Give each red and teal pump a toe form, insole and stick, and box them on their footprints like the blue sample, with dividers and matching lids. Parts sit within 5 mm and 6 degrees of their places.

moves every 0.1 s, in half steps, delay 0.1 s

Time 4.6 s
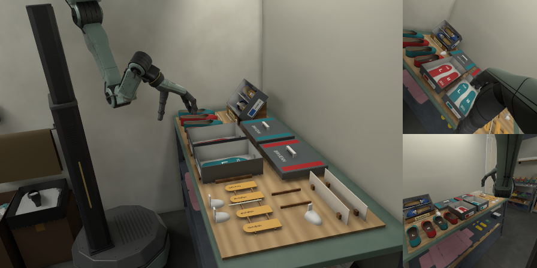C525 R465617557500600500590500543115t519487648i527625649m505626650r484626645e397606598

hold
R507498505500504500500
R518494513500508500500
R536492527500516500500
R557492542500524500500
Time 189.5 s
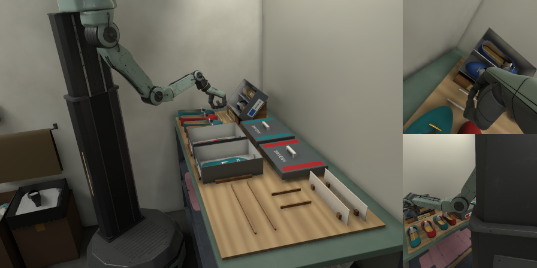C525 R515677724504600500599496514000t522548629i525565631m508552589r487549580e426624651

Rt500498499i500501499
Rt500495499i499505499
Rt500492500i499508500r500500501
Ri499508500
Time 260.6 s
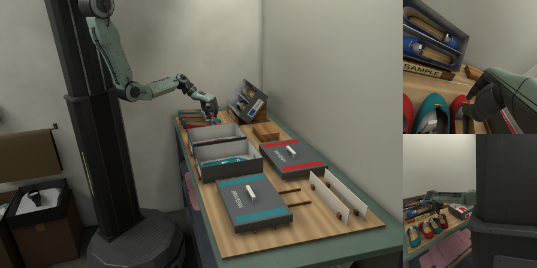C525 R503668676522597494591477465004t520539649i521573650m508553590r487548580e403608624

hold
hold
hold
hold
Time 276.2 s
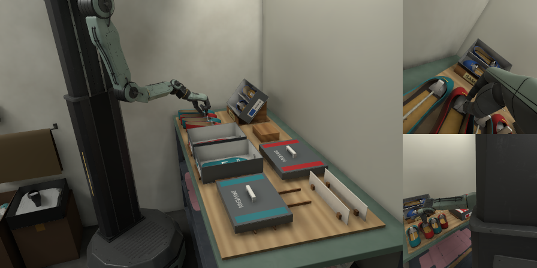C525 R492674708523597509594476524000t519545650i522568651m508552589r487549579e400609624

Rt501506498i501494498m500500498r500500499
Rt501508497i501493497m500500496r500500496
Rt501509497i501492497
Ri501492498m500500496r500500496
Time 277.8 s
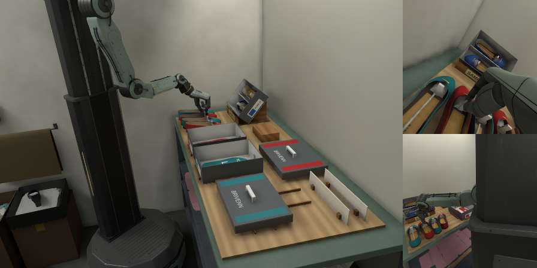C525 R492674710508600504598491518000t519546649i522566651m508553578r487551569e406606631

R501502504495502509500
R501502506497502509500
hold
R502500502500502502500
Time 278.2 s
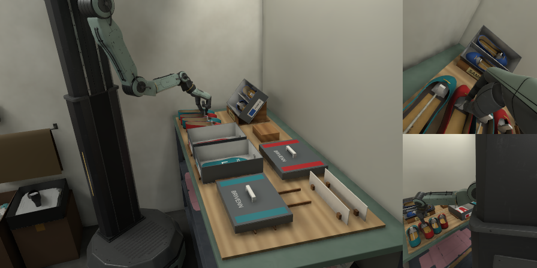C525 R492674711501600501599499516000t519545649i522566651m508553578r487551569e409605634

R500502500
hold
hold
R500498498500502500500
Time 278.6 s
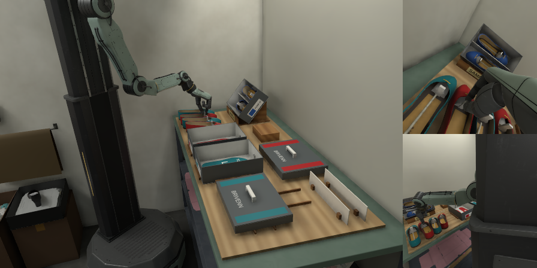C525 R493674711500600501599499515000t519545649i522566651m508553578r487551569e410605635

R500496498500504500500
R500500498500506500500
R500502498
R500502498500502500500
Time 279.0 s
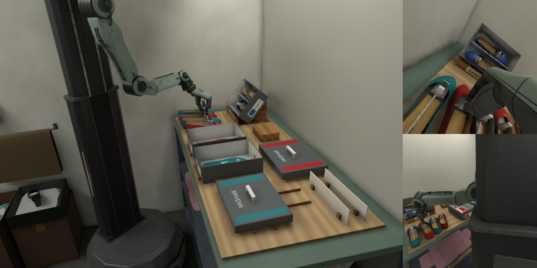C525 R492674711501600501599499512000t519545649i522566651m508553578r487551569e410605635

hold
Rt503509498i501494498
hold
Rt502507498i501495498
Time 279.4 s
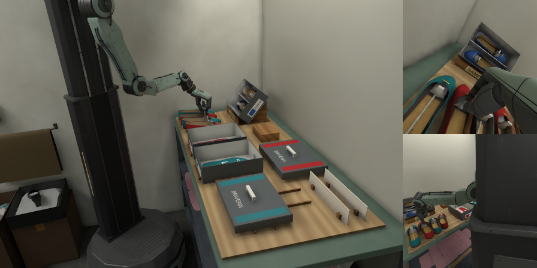C525 R492674711501600501599499512000t520545650i522566651m508553578r487551569e410605635

Rt500502499i500498499
Rt499499500i500500501
hold
Rt500499500i500501500
hold
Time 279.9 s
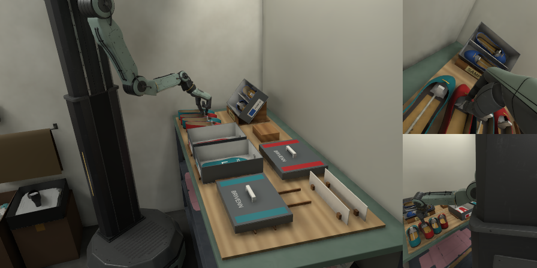C525 R492674711501600501599499512000t519544650i522567652m508553578r487551569e410605635

Rt500497499i499503499
Rt500494499i499507499m500500502r500499503
Rt500496500i499506500m500499506r500498506
Rm500499505r500498507
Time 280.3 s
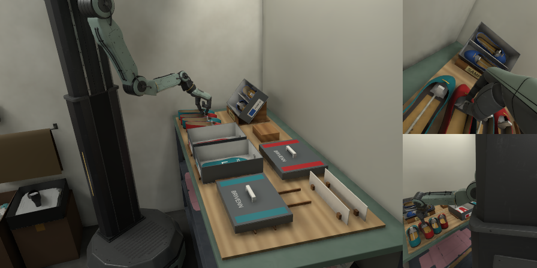C525 R492674711501600501599499512002t519541649i521570650m508553578r487551570e410605635

R500496500i500501500r500499506
R500482500t501501500m500500503r500499504
R498468500i500499500
R498460500m500500503r500500501
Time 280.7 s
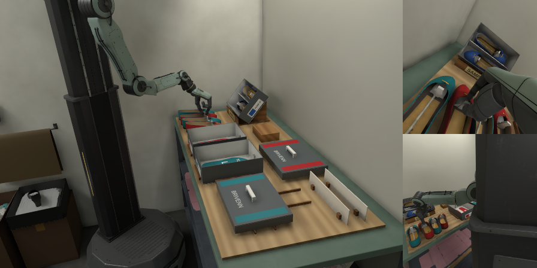C525 R493672711501600501599499512005t519539649i521573650m508552584r487549578e409605635

R500462500m500500503r500500501
R500476500
Rm499500503
R500500500
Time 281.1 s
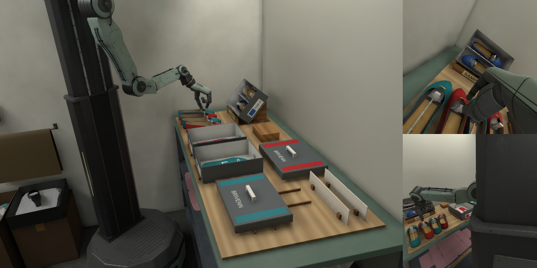C525 R492665711501600501599499512004t519539649i521573651m508552588r487548580e409605634

hold
R498500498
R491498497t500497500i500504500
R483498495t500493499i499507499
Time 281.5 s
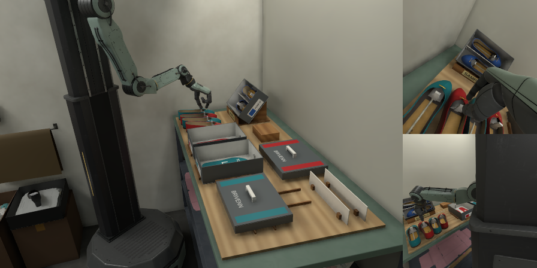C525 R492665710501600501599499512004t519539649i521573651m507552590r487548580e409605634

R479500493500498500500t500490499i499510499
R476502491t500489500i498511500
R471508492498496500500t500489500i499511500
R462516490t500492500i499508500
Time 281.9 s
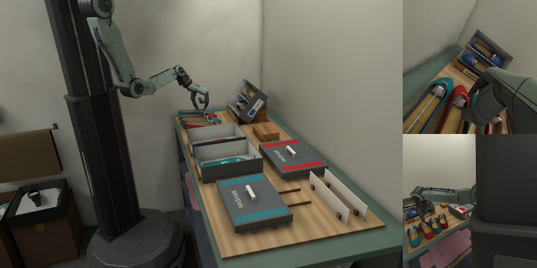C525 R486666709501600501599499513024t519526649i520586650m507552590r487548580e405607631

R460518488500496500500
R462518488500496502500
R470518490
R481518495500498500500
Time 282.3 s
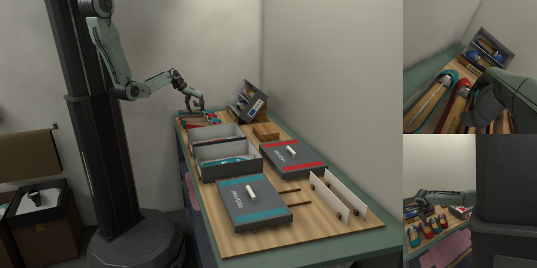C525 R479669707500600501599500516031t519522648i520591650m507552590r487548580e401608627

R490518498500498500500
R490516498
R493510497
hold
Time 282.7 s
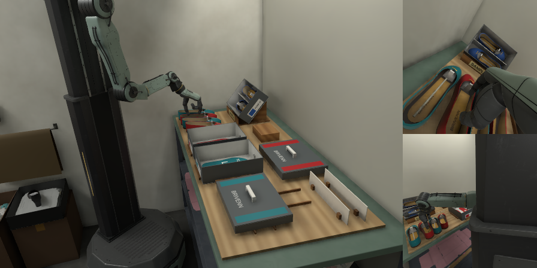C525 R476673706500600500599500517031t519522648i520591650m507552590r487548580e399609625

hold
R500500500
R500502500
R498512500500496498500
R498522500500494498500
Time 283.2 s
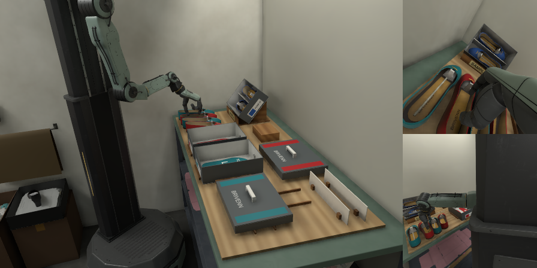C525 R476673706500600500599500517031t519522648i520591650m507552590r487548580e399609624

R498534500500496498500
R500538500
R500532500
R500520500
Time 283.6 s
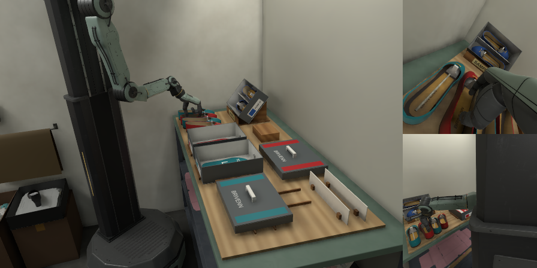C525 R476681706501600500598499519031t519522648i520591650m507552590r487548580e399609625

R500510500
hold
hold
R500504500498500502500
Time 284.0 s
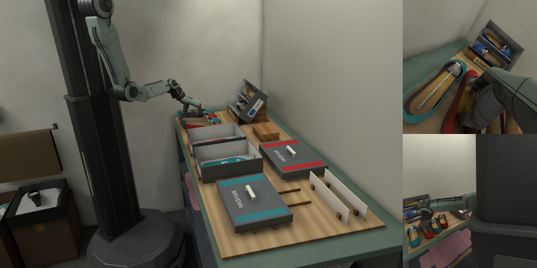C525 R476682706501600500598499519031t519522648i520591650m507552590r487548580e400608625

hold
R500502498500500502500
R500502498
hold
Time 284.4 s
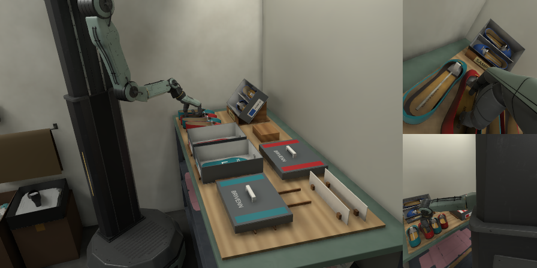C525 R476682706500600500598500520031t519522648i519591650m507552590r487548580e400608625

hold
R500504500
R498504498500500498500
R498504498
hold
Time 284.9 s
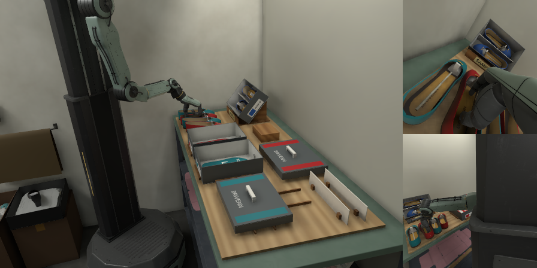C525 R476682706501600501598499520031t519522648i519590650m507552590r487548580e400608625

hold
R498504500
R498504502498498500500
R497504505498496500500
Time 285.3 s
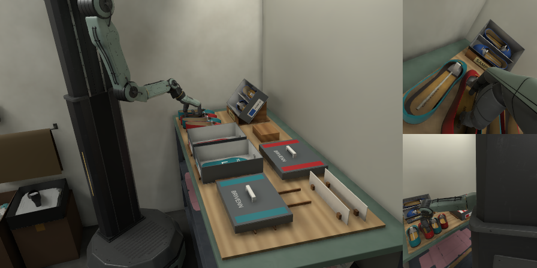C525 R476682706501600500598499520031t519522648i519591650m507552590r487548580e400608625

R495504507500496500500t501499501
R495504507500496500500
R497504505500496500500
hold
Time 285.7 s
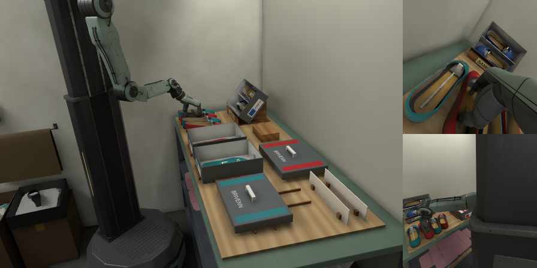C525 R475682708501600500597499523031t519522649i519591650m507552590r487548580e400608626

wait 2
R500504498
R500502498t501499500
R500492498
R500480498
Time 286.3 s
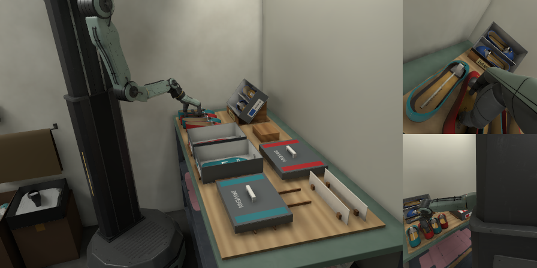C525 R475682708500600500597500524031t520521649i519591650m507552590r487548580e400608626

R500464500
R500458498t499501500
R500462498
R500472500
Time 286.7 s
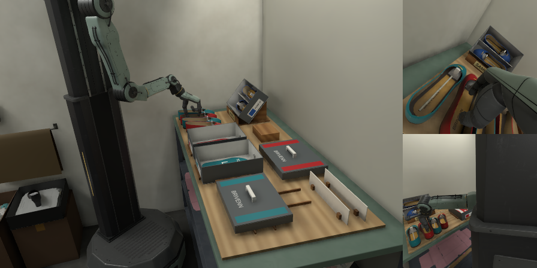C525 R475674707501600500597499523031t520521649i519591650m507552590r487548580e399609624

R500484500
hold
hold
hold
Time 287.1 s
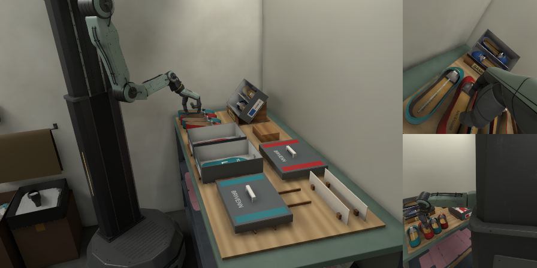C525 R475672707501600500597499523031t519522649i519591650m507552590r487548580e399609624

R503494491500504500500
R505490479500512502500
R510486460500522502500
R514488445500530500500
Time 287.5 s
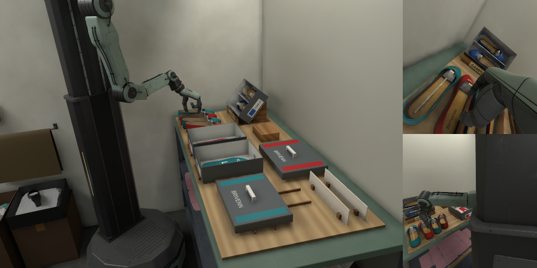C525 R476670703500600500599500515031t519522649i519591650m507552590r487548580e398609622

R515502439500534500500
R515516441498532502500
R513520455498524500500
R506518473500516500500
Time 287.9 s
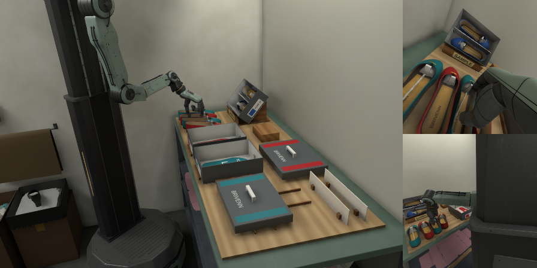C525 R479672690499600500600501492031t519522649i519591650m507552590r487548580e397609620

R502510488
hold
R500500500
hold
R500502500
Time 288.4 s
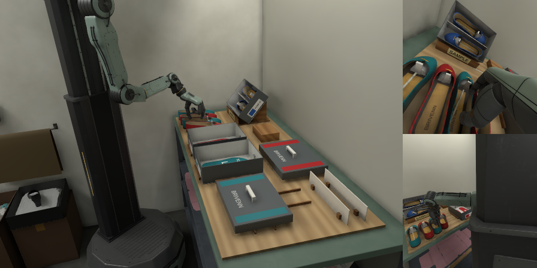C525 R480673689499600501599501489031t519522649i519591650m507552590r487548580e397609619

R500512502498498498500
R500522502498496498500
R500532502498496500500
R500538500500498500500
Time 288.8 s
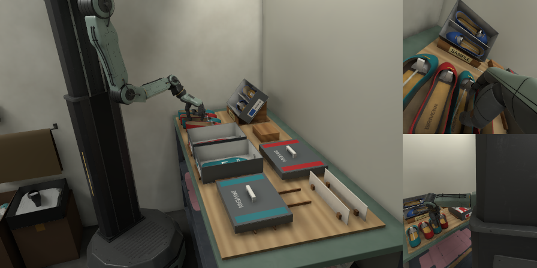C525 R480676689500600499600500491031t519522649i519591650m507552590r487548580e397609620

R500532500
R500520500
R500508500
hold
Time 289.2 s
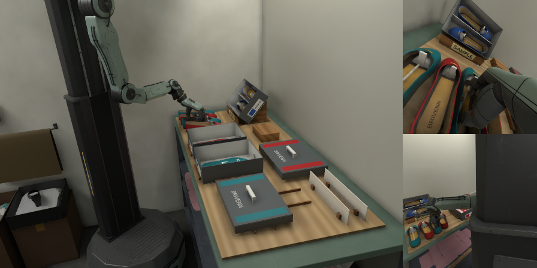C525 R480682689500600499600500491031t519522649i519591650m507552590r487548580e398609621

hold
R502504498500498500500
R501504496500496500500t501500499
R501502494500494500500
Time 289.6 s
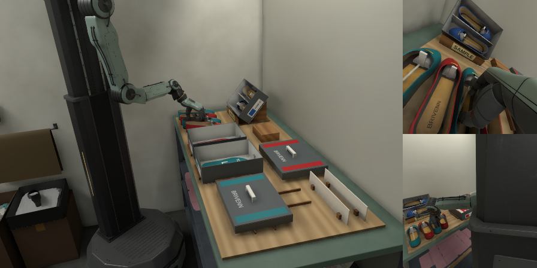C525 R480682689500600500600500492031t519521649i519591650m507552590r487548580e398609620

R503502493500494500500
R503502493498494500500
R501502496498496500500t500500501
R501502496500496500500
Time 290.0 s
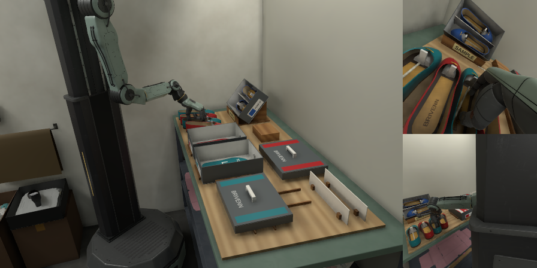C525 R481682688500600499600500497031t520522648i520590650m507552590r487548580e397610619

R503502495500494500500
R503502493500494500500t499500500
R503502495500496500500i500500501
hold
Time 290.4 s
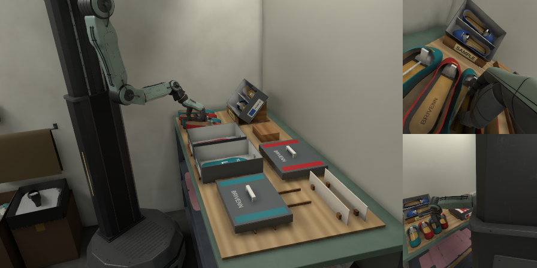C525 R481682687500600499600500501031t520521649i519591650m507552590r487548580e396610618

R500502498
Ri500501500
hold
R500504500
R498504502
R499502504
